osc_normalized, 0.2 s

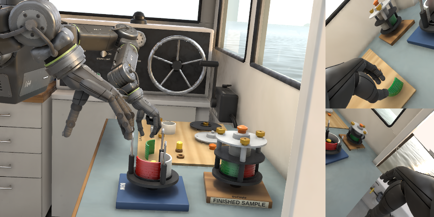R 423 -440 269, 0 1 -100, 94 34 0, 81, tips 13 -10 103, 18 89 104, 3 90 105, -11 90 102, -24 88 86. L 425 161 90, 0 0 -100, -100 2 0, 18, tips 12 -24 104, 19 -54 106, 5 -55 105, -8 -34 55, -18 -33 50. Base. Camera 596 -1068 467, -10 97 -23, 99 12 7

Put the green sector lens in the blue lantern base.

[0.000, 0.000, 0.000, 0.000, 0.000, 0.000, -1.00, 0.000, 0.000, 0.000, 0.000, 0.000, 0.000, 0.000, 0.000, 0.000, 0.000, 0.000, 0.000, 0.000, 0.000, 0.000, 0.000, 0.000, 0.000, 0.000, 0.000, 0.000, 0.56, 0.000, 0.000, 0.000, 0.000, 0.000, 0.000, 0.000, 0.000, 0.000, 0.000, 0.000, 0.000, 0.000, 0.000, 0.000, 0.000, 0.000, 0.000]
